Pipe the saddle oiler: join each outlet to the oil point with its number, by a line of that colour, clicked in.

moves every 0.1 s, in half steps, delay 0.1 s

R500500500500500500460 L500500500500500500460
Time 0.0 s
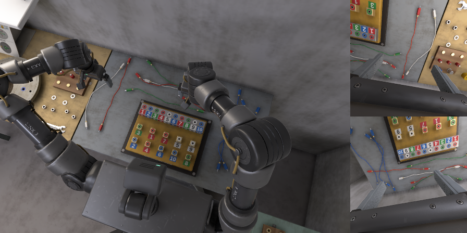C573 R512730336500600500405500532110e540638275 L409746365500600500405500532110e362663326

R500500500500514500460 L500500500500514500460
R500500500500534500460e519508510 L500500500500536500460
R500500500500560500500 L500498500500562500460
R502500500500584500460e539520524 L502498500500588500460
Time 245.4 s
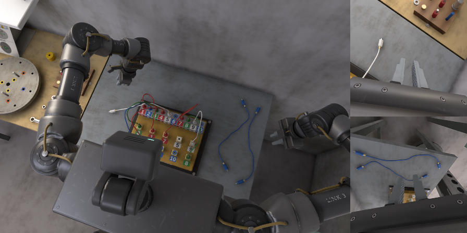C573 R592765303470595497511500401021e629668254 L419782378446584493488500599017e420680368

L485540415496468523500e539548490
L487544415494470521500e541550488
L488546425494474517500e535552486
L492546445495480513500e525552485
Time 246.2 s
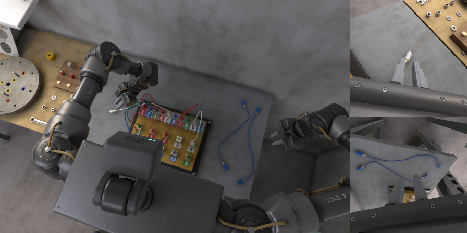C573 R592765303470595497511500401021e629668254 L416799357435572473462500592017e431697363

L500504500
hold
hold
L490508497500500498509
L477516492
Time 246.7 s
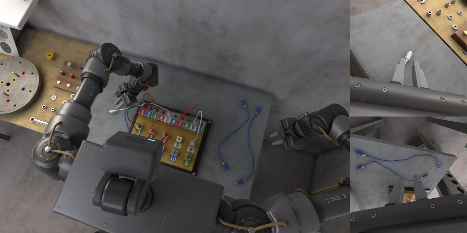C573 R592765303470595497511500401021e629668254 L415800356436572473462500592017e430698363

L462526486500500500500
L456532485
L464536488
L481534494
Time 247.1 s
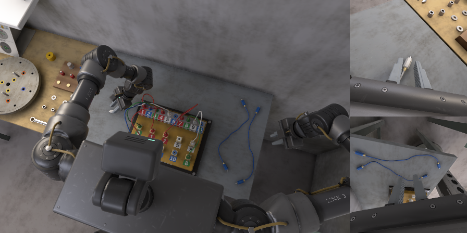C573 R592765303470595497511500401021e629668254 L408806354436572473462500592026e425703362

L492526497
L498518498
L500510500
hold
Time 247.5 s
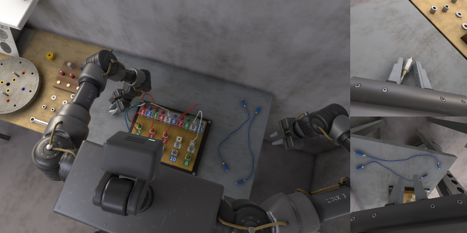C573 R592765303470595497511500401021e629668254 L406810353436572473462500592026e425706361

hold
hold
L500504498500500498474
hold
hold
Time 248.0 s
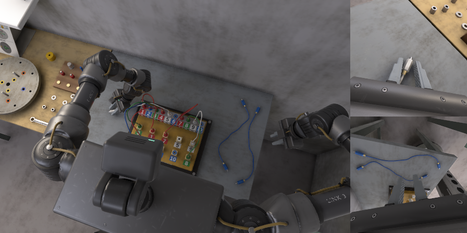C573 R592765303470595497511500401021e629668254 L406810353436572473462500592025e425706361

hold
L498504500500500500500
hold
hold
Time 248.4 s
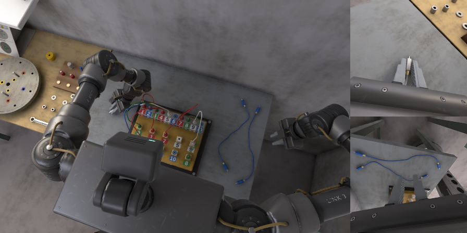C573 R592765303470595497511500401021e629668254 L407810353436572473462500592013e425706361

L498496500
L498486500
L500468502502500498500
L504454504502500496500
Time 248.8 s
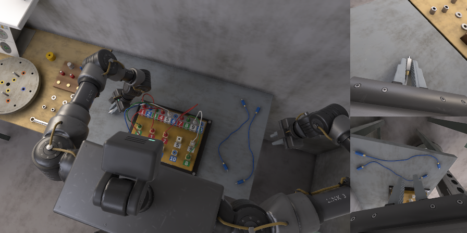C573 R592765303470595497511500401021e629668254 L406808353436572474462500592013e423703362

L513440509505500489500e466432522
L520430516508500481500e454416525
L527424523511500473500
L531424527511500469500
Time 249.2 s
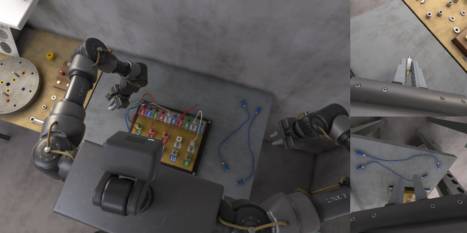C573 R592765303470595497511500401021e629668254 L409795356443579478462499593013e414687367

L535422530512502466500
L537422530514502464500
L537422530514500464500
L535422530512500464500e424424484
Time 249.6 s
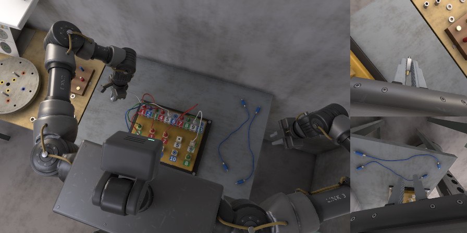C573 R592765303470595497511500401021e629668254 L417779362464592487463499593013e397670367

L537422530512500464500e423438478
L537422530514502464500e410462471
L539426526514502464500
L541432522512502464500
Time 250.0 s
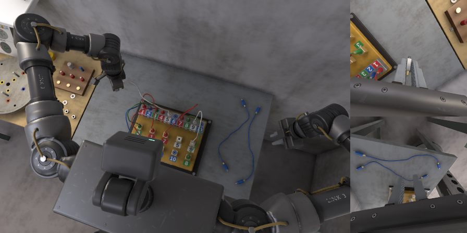C573 R592765303470595497511500401021e629668254 L425763368489599496464499593013e380660362

L549444507512504464500
L557458490512506464500
L565474473512508464500
L570486462510510465500
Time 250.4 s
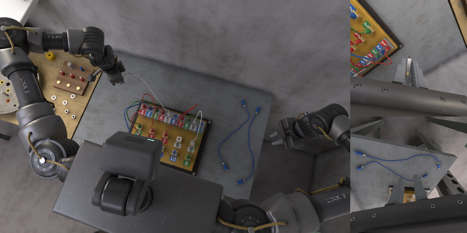C573 R592765303470595497511500401021e629668254 L435752369514599505467500594013e370659357

L572492458510510465500
L574492456510510465500e483528494
L571494454510510465500e483532494
L571494454508510465500e488542497
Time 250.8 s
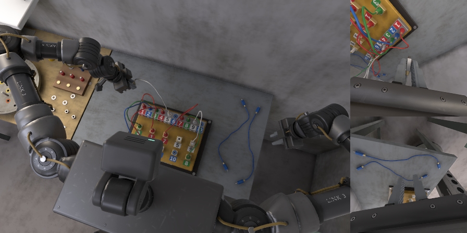C573 R592765303470595497511500401021e629668254 L452750359541590511474499597013e366664355

L571500450507506467500e496548502
L567510447507502471500
L560528437506492479500
L553542430503484488500
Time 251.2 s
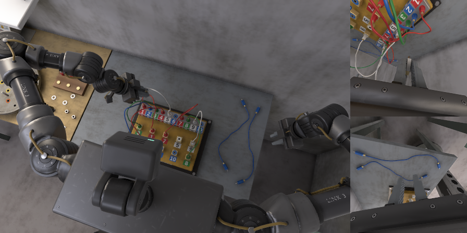C573 R592765303470595497511500401021e629668254 L464751350557581515476499597013e369675357

L548552424501478494500
L546558423500474496500
L544560421500474498500
L544560421502474498500e674556523
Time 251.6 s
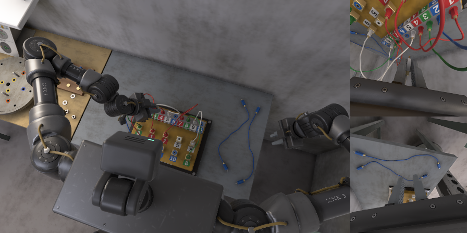C573 R592765303470595497511500401021e629668254 L475763332557578526459500591013e390693363

L542556425502476498500e717512519
L537550436502476500500e724492502
L534548444502478500500e652532477
L534552444502478500500e562606455
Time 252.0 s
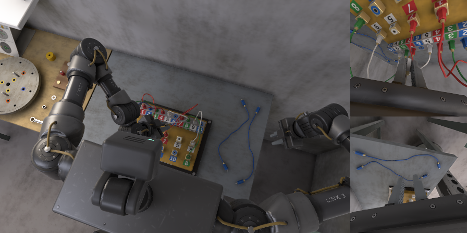C573 R592765303470595497511500401021e629668254 L483773320553577535445500584013e430697363

L533552448500480498500e506636445
L529550467500484498500e495608450
L529542487500490498500e496566464
L528536503e492536481
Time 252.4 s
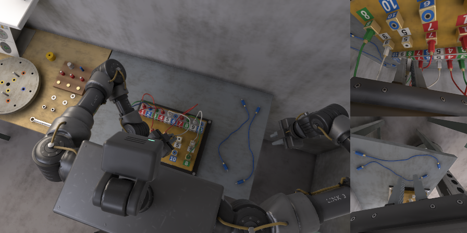C573 R591764303470595497511500401021e629668254 L489784311549577542435500576013e430719354

L523528512e489518491
L513520513e491510495
L505510508e496506496
hold
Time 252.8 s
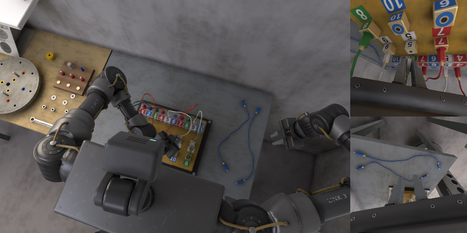C573 R592765303470595497511500401021e629668254 L494789313548577542434500575013e429722352

hold
L500500500
hold
hold
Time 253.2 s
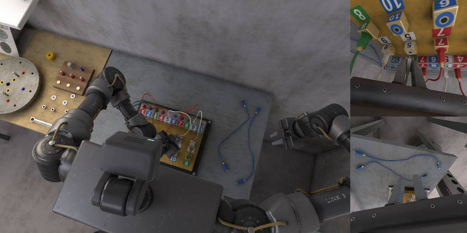C573 R592765303470595497511500401021e629668254 L494789313548577542434500575013e429722352

L500506500
L500510498
L500512498
L500512498
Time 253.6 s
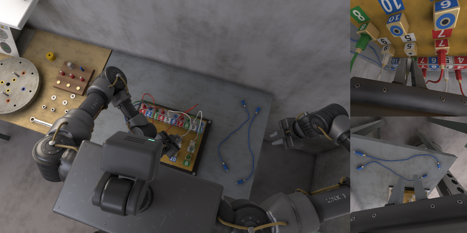C573 R592765303470595497511500401021e629668254 L494791313548577542434500575013e431721352

L500514500
L500516500
L500512500
hold
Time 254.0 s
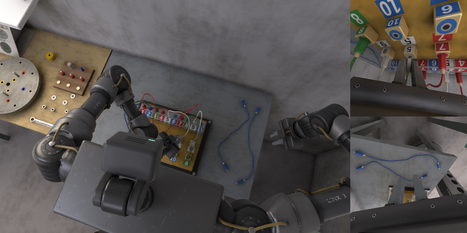C573 R592765303470595497511500401021e629668254 L494792313549576543434500575013e435719353

hold
hold
hold
L502510500
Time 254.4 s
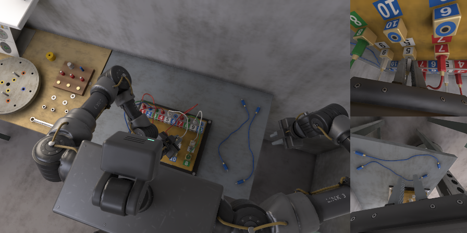C573 R592765303470595497511500401021e629668254 L493793313548576543434500575013e434720352

L500514500
L500518502
L500522502
L500520502
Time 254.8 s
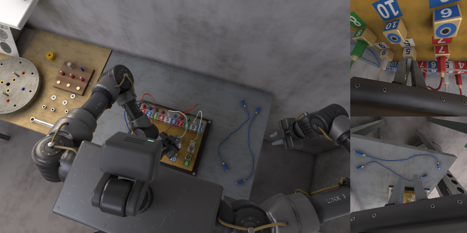C573 R592765303470595497511500401021e629668254 L493794313549576543434500575013e438718353

hold
hold
L500508500
L500498500
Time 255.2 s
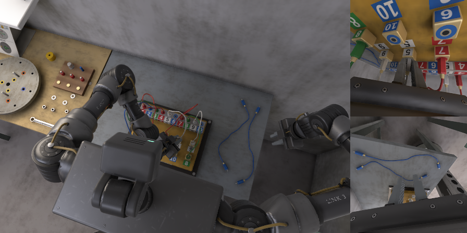C573 R592765303470595497511500401021e629668254 L493794313549576543434500575013e438718353

L500496500
hold
hold
hold
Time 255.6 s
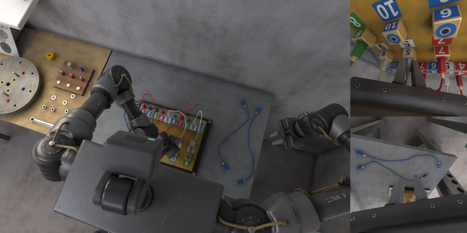C573 R592765303470595497511500401021e629668254 L493794313548577542434500575013e434720353

hold
L500498500502500500510
L500500500502500500508
hold
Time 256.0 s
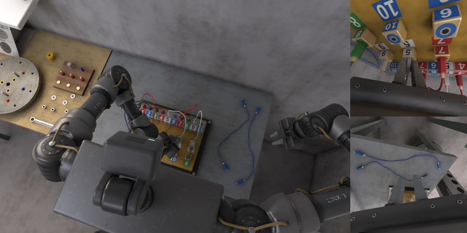C573 R592765303470595497511500401021e629668254 L493794313548577542434500575019e434720352

hold
hold
hold
hold
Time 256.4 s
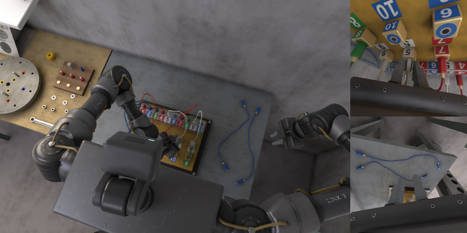C573 R592765303470595497511500401021e629668254 L494794313548577542434500575021e435720352

R498500502500496498505 L496494498
R498502504501492494500 L493486493
R497506510503484488500 L487474487e472514499
R496508515502476484500 L480462482e457524495
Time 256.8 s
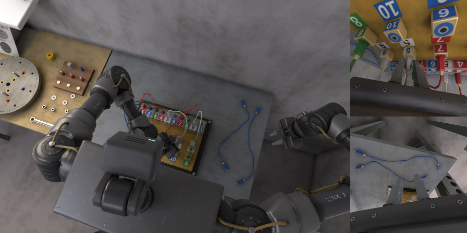C573 R592766305476597496519500402026e628668257 L492790311548577542434499575021e432721352

R496508517504472481500 L471454477e455526493
R494508517506470479500 L467452473
R496508517508468477500 L467454473500504500500e492498503
R496510519510468479500 L467458477500508500500e499484510
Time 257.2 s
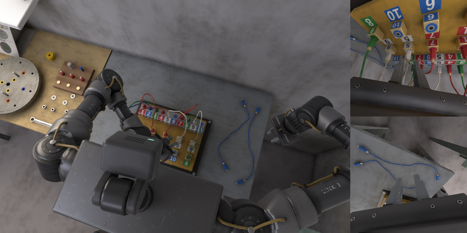C573 R591767308489599496538500407026e625667266 L486782306548577542435500576021e425724352

R496510521510468479500 L477462496500516500500e486466524
R496510519510468481500 L486464516498524502500e470444535
R494510521512468481500 L498464536498530504500e459414551
R494510521514468480500 L505462548496536504500e480370558
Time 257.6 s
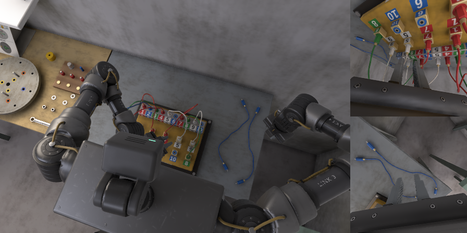C573 R590769312504600503558500418026e622667273 L483774309553578533448499585021e420713358

R492510521514468482500 L516460551498538502500e541318560
R494512521514470484500e496518515 L516460551500536500500e557308540
R497516525515472486500e497532506 L516460553498534504500e513340523
R493518527517470486500e499534506 L512462553499536506500
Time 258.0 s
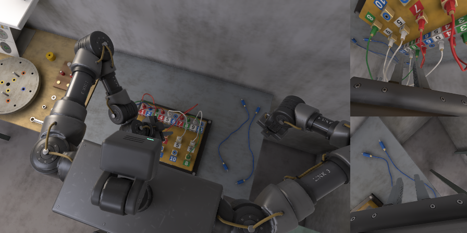C573 R589772317513598515574500433026e621670277 L486766319559579518472500596021e425679367

R487516532517468486500e496528504 L502460556499538506500e422410504
R485516532519468486500e498526500 L494460553499540506500e405438500
R486516534519468488500 L477458549499538506500e395458495
R489518531521468490500 L461460544499538508500e390464488
